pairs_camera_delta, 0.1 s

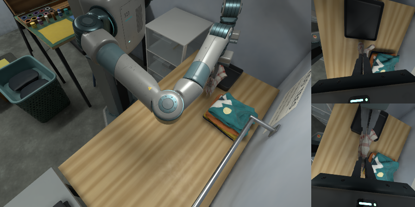R 285 -144 848, 19 43 88, 88 33 -35, 12. L 336 -229 906, 5 70 72, 90 29 -34, 4. Base. Camera 1608, 0 -57 -82

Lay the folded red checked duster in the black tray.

R: position x=+16 y=-16 z=+12 rotation rx=-0.5 ry=+0.9 rz=+0.6 grip=-6 | L: position x=+19 y=-15 z=+11 rotation rx=+0.0 ry=+0.1 rz=+1.1 grip=+2 | base forward=+0 left=+0 turn_left=+0.0
